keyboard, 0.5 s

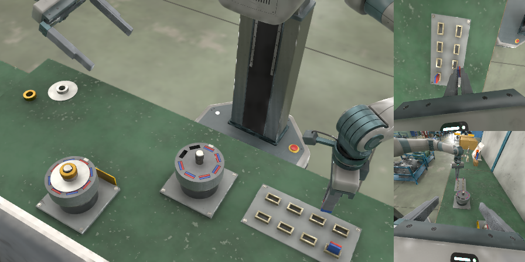R -201 616 793, 74 51 -43, -53 5 -84, 128. L 307 867 536, -1 100 0, 25 1 97, 9. Camera 936, 0 75 66, 100 0 0

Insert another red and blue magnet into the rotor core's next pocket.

L> a88 r43 w30 q19 x9
